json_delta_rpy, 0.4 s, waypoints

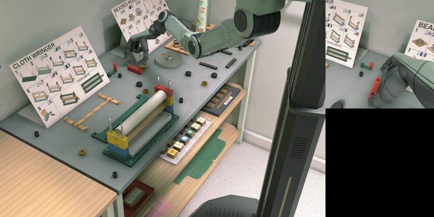R 627 -477 77, 14 35 -93, 92 -39 -1, 65, tips 20 -1 148, 20 114 150, 8 52 89, -13 48 80. Base. Camera 111 1189 1119, 17 -77 -62, -98 -22 0

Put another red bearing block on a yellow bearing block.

{"arm": {"position": {"x": 2.0, "y": 2.3, "z": -55.9}, "rotation": {"roll": -0.6, "pitch": -0.1, "yaw": -0.2}, "thumb": {"thumb_x": -0.7, "thumb_y": -0.1, "thumb_z": 0.0}, "index": {"index_x": -0.7, "index_y": 0.2, "index_z": -0.1}, "middle": {"middle_x": 0.0, "middle_y": 0.2, "middle_z": -0.3}, "ring": {"ring_x": 0.0, "ring_y": -0.1, "ring_z": 0.3}}, "base": {"forward": 0.2, "left": 0.0, "turn_left": 0.0}}
